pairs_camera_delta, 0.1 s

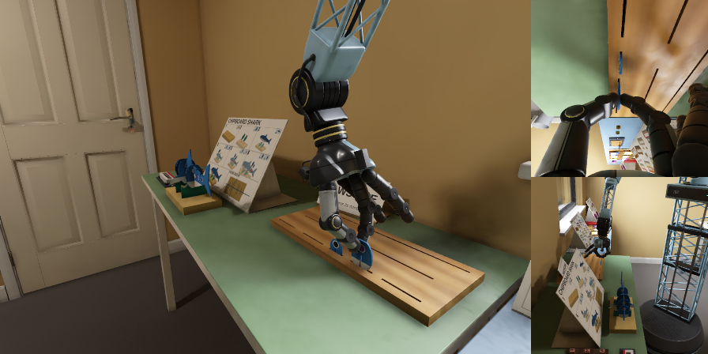R 165 110 475, 25 97 -2, 84 -20 51, 0, tips 0 -11 175, 30 115 164, 0 9 177, -30 116 164. Camera 298, -2 -97 -25

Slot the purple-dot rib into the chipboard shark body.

position x=-5 y=-20 z=-2 rotation rx=+0.8 ry=-0.8 rz=-1.0 thumb thumb_x=+0 thumb_y=+19 thumb_z=-9 index index_x=+0 index_y=-8 index_z=+5 middle middle_x=+0 middle_y=-30 middle_z=-17 ring ring_x=+0 ring_y=-8 ring_z=+5
